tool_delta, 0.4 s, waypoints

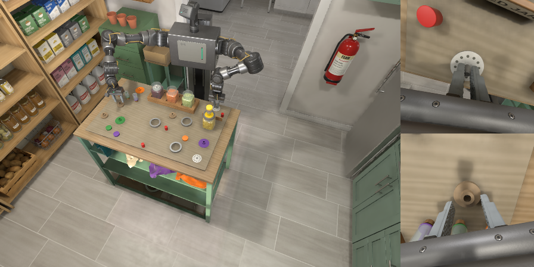R -613 1279 1255, 0 100 0, -99 0 13, 46. L 106 1306 1214, 0 100 0, -96 0 27, 11. Base. Camera 1341, -1 80 59, 100 1 0

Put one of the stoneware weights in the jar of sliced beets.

R500500499500501500500 L500500488500500500497
